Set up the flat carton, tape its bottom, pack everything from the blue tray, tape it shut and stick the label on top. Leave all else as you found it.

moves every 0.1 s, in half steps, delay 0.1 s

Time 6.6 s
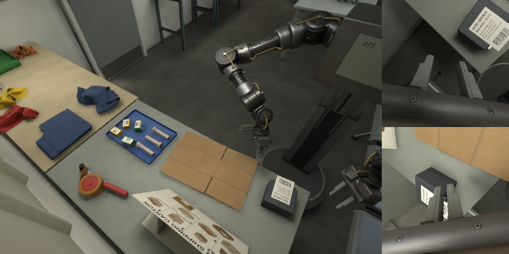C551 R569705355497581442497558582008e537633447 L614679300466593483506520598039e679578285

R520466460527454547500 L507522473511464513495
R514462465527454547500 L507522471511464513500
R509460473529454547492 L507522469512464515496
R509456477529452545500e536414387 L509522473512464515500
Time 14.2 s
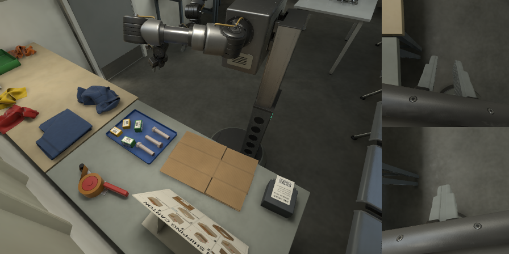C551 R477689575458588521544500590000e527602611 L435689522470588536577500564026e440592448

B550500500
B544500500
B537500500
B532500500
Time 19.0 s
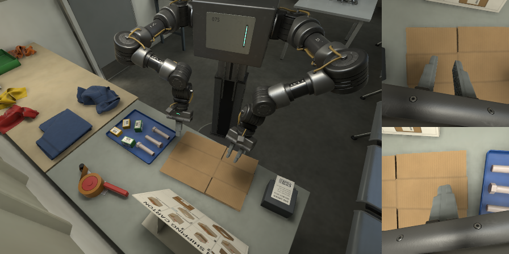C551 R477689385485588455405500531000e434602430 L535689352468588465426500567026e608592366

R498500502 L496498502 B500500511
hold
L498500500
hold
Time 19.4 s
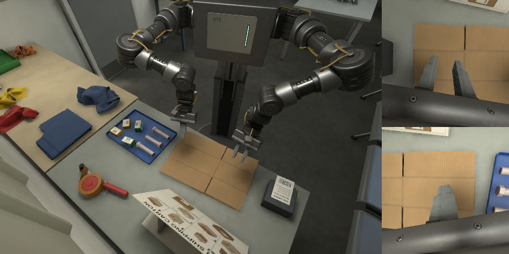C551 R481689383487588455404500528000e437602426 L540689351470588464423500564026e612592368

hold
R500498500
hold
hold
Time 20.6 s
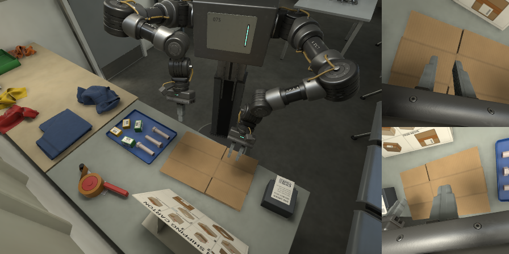C551 R483655382497590456418523553000e433575433 L537697358467582454409486540026e608602367

R520402486503532472500 L517532510502468518500
R538412468503532472500 L518530516504468519500
R556430450505532472500 L516530522506468521500
R565484441505532472500 L511532529508470521500
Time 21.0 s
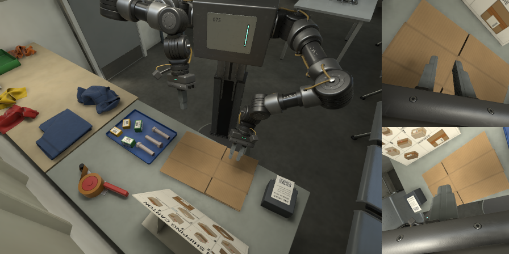C551 R490634376506591458442537572000e435563437 L540704361467579447406471515026e610614368

R565540441505532472500 L507534533508470521500
R547580457507532475500 L502532538508470521500e491548507
R525592475507532475500 L498528542510470521500
R509604491507532473500 L495528548510472521500
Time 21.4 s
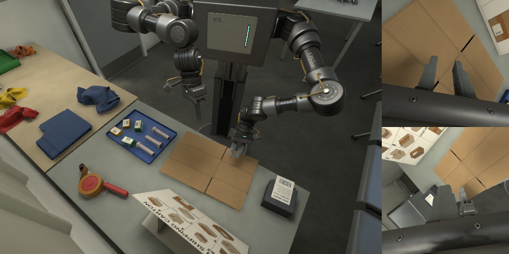C551 R501646367514591461467541585000e441574428 L541711368467577445411456492026e609624370

R506618499507532473500 L492530553510472521500
R506626501507530475500 L490528553508472521500
R506630499509530475500 L490528551508472521500e487576529
R504632498511532475500 L488530553510472523500e494582538
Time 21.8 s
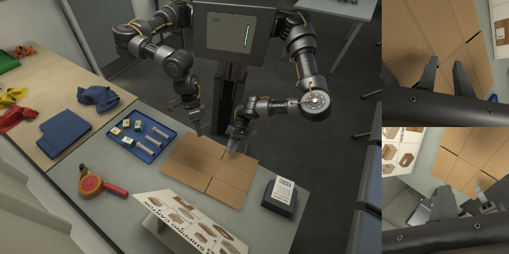C551 R502668367521590462492540591000e438591426 L539716378467575443420445474026e608634373

R504634500511532473500 L486530557510470523500e499590544
R504632500513532473500 L486530559510470523500e498578542
R504630500513532475500 L486526559510472523500e484554533
R504630500513530477500 L484526557508474523500e473538525
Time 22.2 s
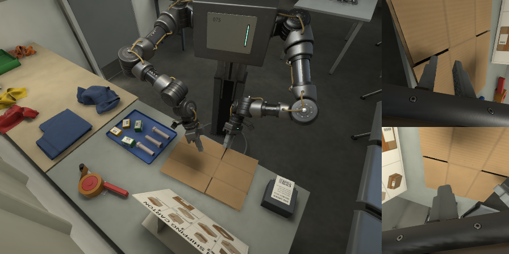C551 R503695366529589465520530593000e436614427 L536722389467574441438436455026e607651381

R504632500515530475500 L484528557508474523500e465534524
R504632500515530475500 L484528559509474525500e457532528
R504622500514528477500 L484524555510474523500e459530524
R502580500509518487500 L488516537506484515500
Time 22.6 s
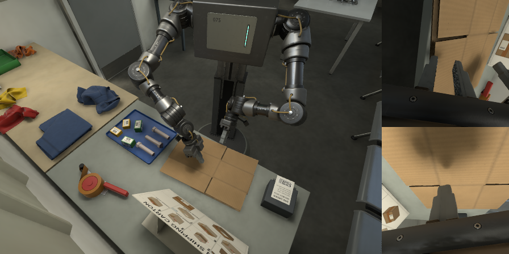C551 R504722366537587468543514589000e439635431 L532728401465571439459430441026e600659386

R502530500503508494500 L496506516
hold
hold
hold
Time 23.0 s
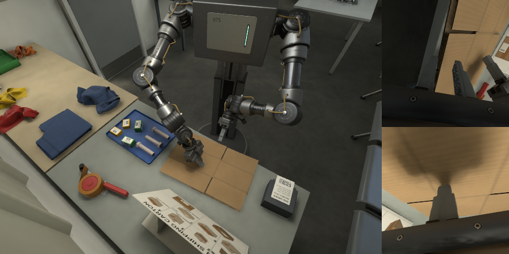C551 R504729366539587468549510587000e442642433 L531730404465571439465429438026e597661388

R498498500
hold
R496498500 L498500500
R496498500
hold
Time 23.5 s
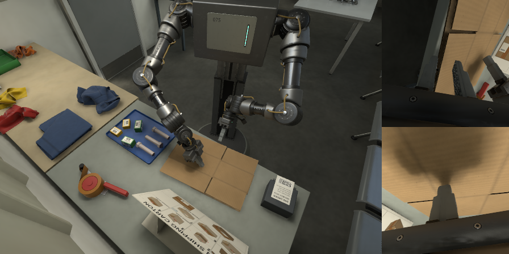C551 R504729366539587468549510587000e442642433 L531730404465571439465429438026e597661388

hold
R500502500
R498510500 L496506496
R498518500 L493512491500498500500
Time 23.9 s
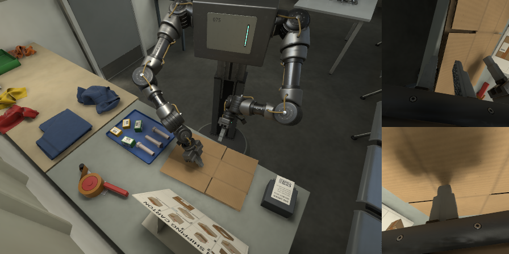C551 R503729366539587468549510587000e442642433 L531730404465571439465429438026e596661388

R498524500 L489514487
R498522500 L489514489
R500514500
L498504496
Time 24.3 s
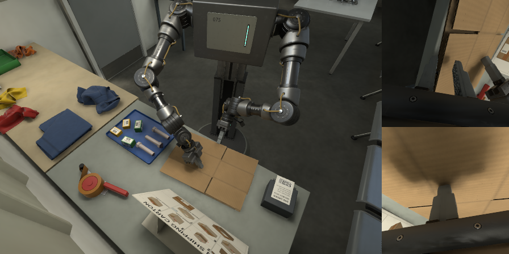C551 R503732366539586468549510587000e443644433 L529732402466571438466429438026e592659387

L500502498
hold
hold
R500514502 L495502491
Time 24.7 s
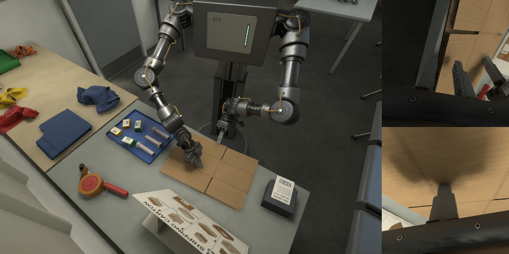C551 R503732366539586468549510587000e443644433 L529733402466571438466429438026e592659387

L492502485
R500514502502498502500 L492500483
L493500487
L495498491
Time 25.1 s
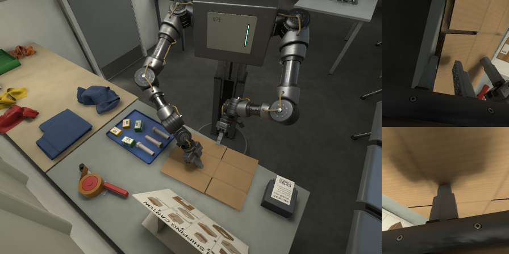C551 R503732366539586468548510587000e443644433 L528733400466571438466429438026e591657386

L495492491
L495482491
L495474491
R500514502502500500500 L493466489
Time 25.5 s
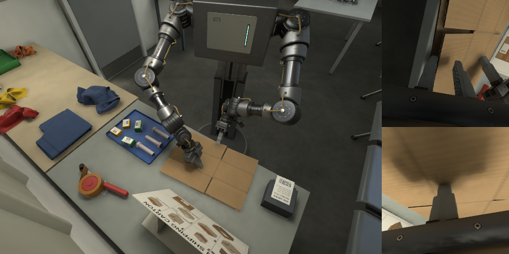C551 R503732366539586468548511587000e443644433 L528730399466571439465430438027e593658387

L492460485
R502516502 L488454479
L487454472
L483456468
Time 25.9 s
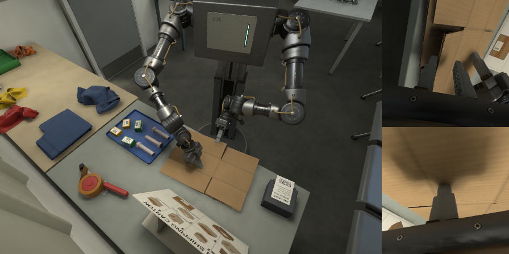C551 R502732366539586467549511587000e443644433 L526721397466572439465430437027e605665391

L479464468500500502495
L471484475513510507500
L465504486527520511491
L471510487529524515500e501384414
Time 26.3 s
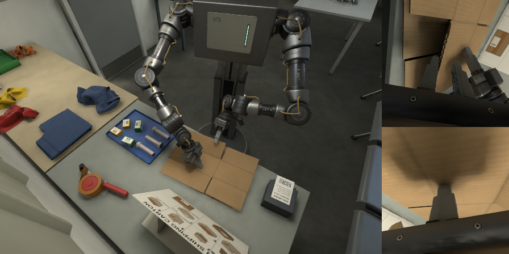C551 R502732366539586467549511587000e443644433 L521718393459576449463435434018e607661388

L481514486526524519500e522394430
L488512483522524522496e542432460
L487512487521526526500e558472486
L487512487523526531500e560492500
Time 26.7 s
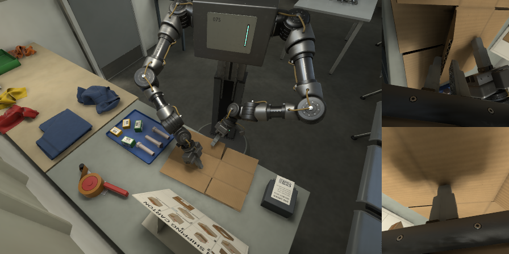C551 R503732365539586467549511587000e443644433 L519721392444576467461441430015e611648379

L489510487521524528500e550496503
L493508489516518522485
L496506496509510513500
L498504498
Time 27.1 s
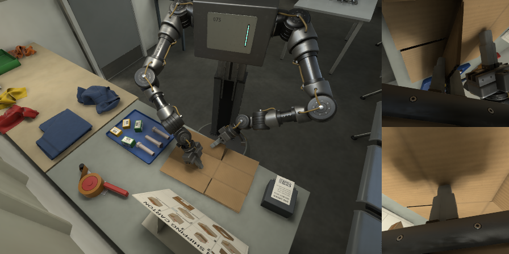C551 R503732365539586467549511587000e443644433 L518723391428568486459443429003e622647380

L498502498
hold
hold
R484474520
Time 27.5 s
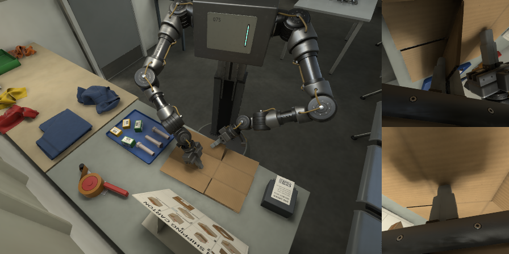C551 R503732365539586467549511587000e443644433 L518723391428568486459442429003e622647380

R468430535502498502510 L496496498506498503500
R463388530497496512508e428424512 L491468507517498496500
R473372527492492521511e448406496 L486436515525498491500
R479364524491488527500 L485420508530496487500
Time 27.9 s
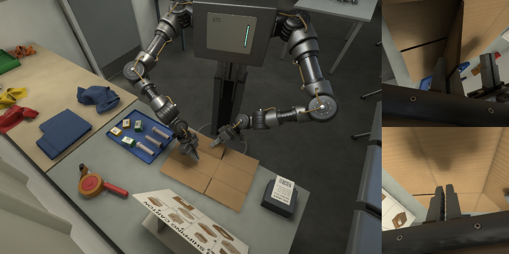C551 R497717371535588467546514588009e433637435 L516719391430570488459447426003e621645379

R482362522491488529510 L485422494532492487500
R482360520489488531500 L482426478532488485500
R480360520489488531506e500380482 L479428468532484485500e463416474
R480366522491488531500e510378483 L481430456532480487500e470422481
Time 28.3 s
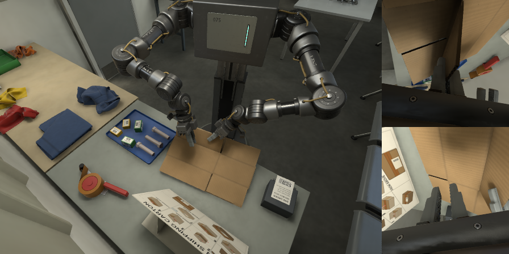C551 R493689375520590462534530589022e428616433 L513703389437578499461467414003e614629372

R479374524491488531505e517378488 L484434446531478489500e477434487
R476378532489488531500e518354502 L487438434531476491500
R470398537491490531505e521352512 L490444428531476491500
R468464521491490529500e524418503 L492448427533478493500
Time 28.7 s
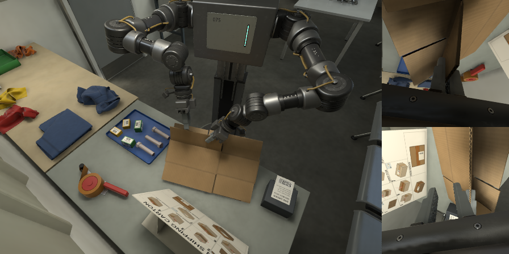C551 R488663381504589455519544588032e430590431 L510690377443582506473489404003e609614368

R474534501491490525500 L494450429533480495500
R483550492496494516500 L498458429531484495500
L499466436528490497500
R498502498500500502500 L500480462520494500500
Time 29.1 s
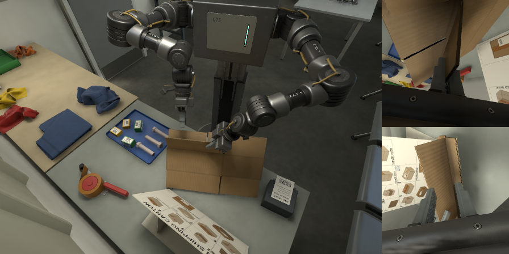C551 R483666382494587451508550586032e434582430 L509680363446582518486511402003e606607368

hold
hold
R502498502
hold
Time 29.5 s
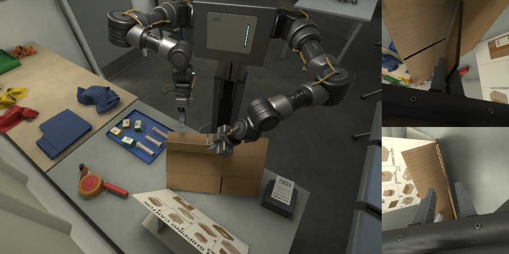C551 R483666382493587450508550586032e434582430 L510678360445581521487517402003e604606368

R499510494
R498526486
R496538479
R497542475
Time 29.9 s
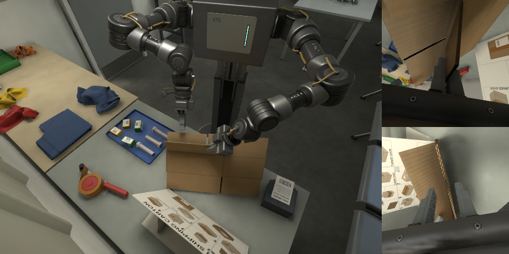C551 R483670380493587451508550586032e434584429 L510678359446581521487517402003e604606368

R497540475
R497542475
R498532484
R499516492
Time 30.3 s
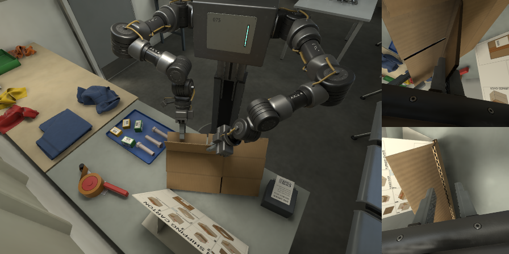C551 R482678375493587451508550586032e434592428 L510678359446581521487517402003e604606368

hold
hold
R502498500500500500468
hold
